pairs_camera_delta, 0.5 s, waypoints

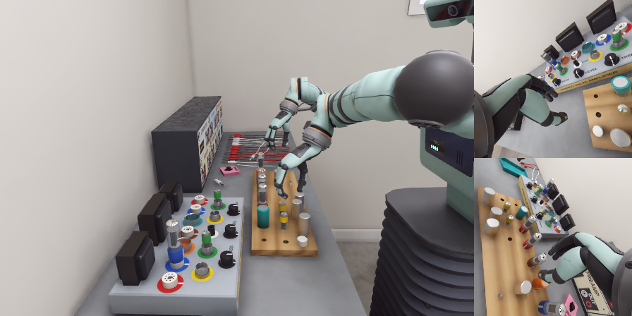R 140 -43 1006, 3 94 35, -84 21 -50, 34, tips 13 16 104, 17 63 106, 3 62 105. L 126 74 688, 3 94 35, 89 -18 42, 34, tips 13 -16 104, 18 -62 106, 3 -63 105. Base. Camera 494, -3 -94 -35

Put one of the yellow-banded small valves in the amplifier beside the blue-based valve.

R: position x=+0 y=+0 z=+0 grip=-1 thumb thumb_x=+0 thumb_y=+0 thumb_z=+0 index index_x=+0 index_y=+0 index_z=+0 middle middle_x=+0 middle_y=+0 middle_z=+0 | L: position x=+1 y=+50 z=+114 grip=+1 thumb thumb_x=+0 thumb_y=-1 thumb_z=+1 index index_x=+0 index_y=+0 index_z=+0 middle middle_x=+0 middle_y=+0 middle_z=+0 | base forward=+0 left=+0 turn_left=+0.0
